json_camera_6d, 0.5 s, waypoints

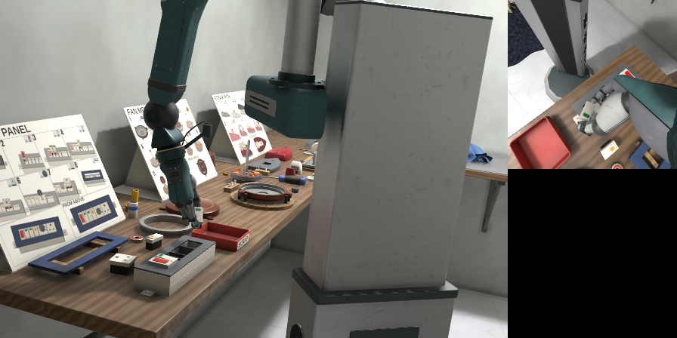R -128 102 1301, 26 69 68, 2 70 -71, 26, tips 15 18 125, 16 73 125, 7 45 63. Base. Camera 504, 10 -97 -22
{"arm": {"position": [-0.128, 0.102, 1.301], "rotation": [0.966, -0.195, -0.167, 0.018, 0.700, -0.714], "gripper": 0.026, "thumb": [0.015, 0.018, 0.125], "index": [0.016, 0.073, 0.125], "middle": [0.007, 0.045, 0.063]}, "base": [0.000, 0.000, 0.000]}

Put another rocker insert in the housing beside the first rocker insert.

{"arm": {"position": [-0.150, 0.117, 1.235], "rotation": [0.743, -0.457, 0.488, 0.666, 0.439, -0.603], "gripper": 0.010, "thumb": [0.016, 0.032, 0.122], "index": [0.017, 0.060, 0.122], "middle": [0.007, 0.045, 0.063]}, "base": [0.000, 0.000, 0.000]}
